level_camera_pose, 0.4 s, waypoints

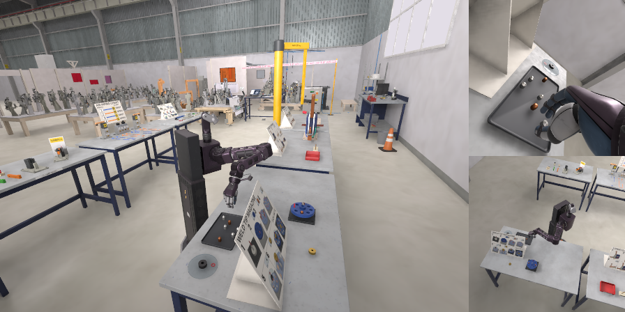R -35 654 1013, 1 100 1, -49 1 -87, 21, tips 12 22 105, 20 56 106, 5 56 106, -8 34 55, -18 33 50. Base. Camera 743, -1 35 94, 100 4 0
R491663503501600501451501413021t500500500i500500500m500500500r500500500l500500500 B500500500

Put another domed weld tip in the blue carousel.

R487672491500600500447500415021i500501500r500500499 B501500500
